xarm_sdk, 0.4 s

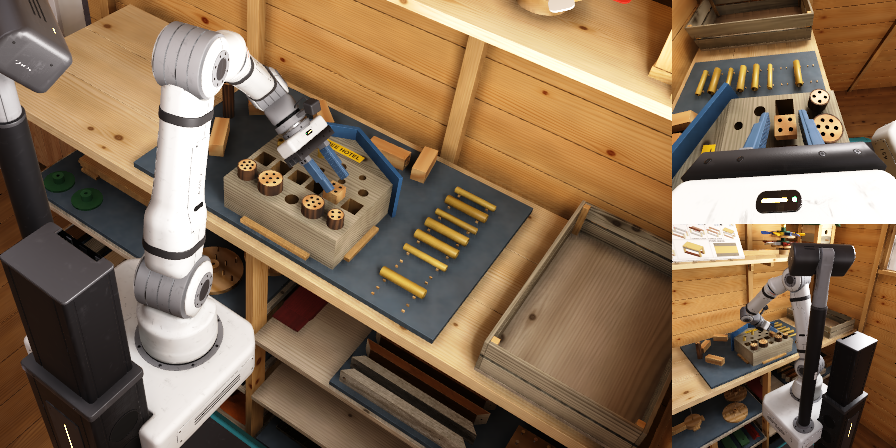R 443 -71 1026, 1 -79 -61, -100 -2 0, 41. Base. Camera -523 -658 2049, 60 36 -71, 58 -81 9
arm.set_servo_cartesian([443.1, -71.0, 1025.6, -179.8, -52.7, -89.3])
arm.set_gripper_position(316)
base.move(0.0, 0.0, 0.0)

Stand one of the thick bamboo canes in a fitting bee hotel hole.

arm.set_servo_cartesian([456.0, -107.4, 1040.4, -179.9, -39.1, -89.2])
arm.set_gripper_position(278)
base.move(-0.2, 0.0, 0.0)
